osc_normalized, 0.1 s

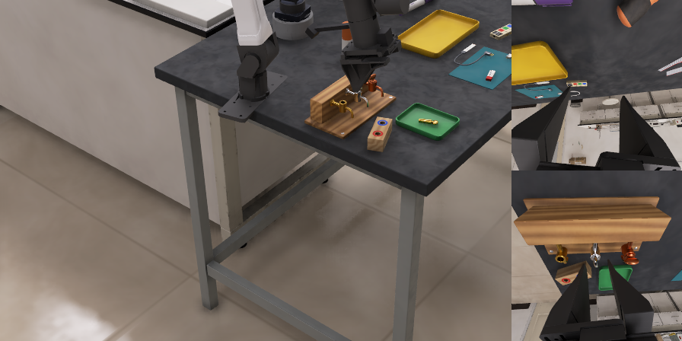R 301 -278 77, 26 1 -96, 0 100 1, 32. L 324 312 131, 53 -14 -83, 49 86 17, 75. Camera 914 -1673 986, -43 68 -59, 87 50 -5

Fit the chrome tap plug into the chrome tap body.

[-0.025, -0.002, 0.000, -0.002, 0.025, 0.000, 0.14, 0.000, 0.000, 0.000, 0.000, 0.000, 0.000, -1.00]
